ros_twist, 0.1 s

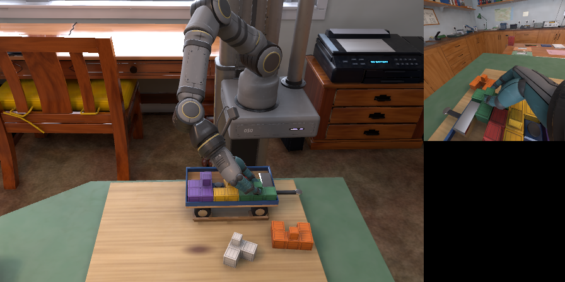R 550 -96 958, 2 74 -67, 100 -5 -2, 3, tips 13 25 104, 13 51 105, 5 30 60. Camera 1154 -256 1519, -81 8 -58, 8 100 2

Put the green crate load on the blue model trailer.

twist: {linear: {x: 0.000, y: 0.000, z: 0.006}, angular: {x: 0.00, y: 0.00, z: 0.00}}
gripper: {position: 0.004}
thumb: {thumb_x: 0.000, thumb_y: -0.023, thumb_z: 0.005}
index: {index_x: 0.000, index_y: 0.020, index_z: 0.005}
middle: {middle_x: 0.001, middle_y: 0.007, middle_z: -0.010}
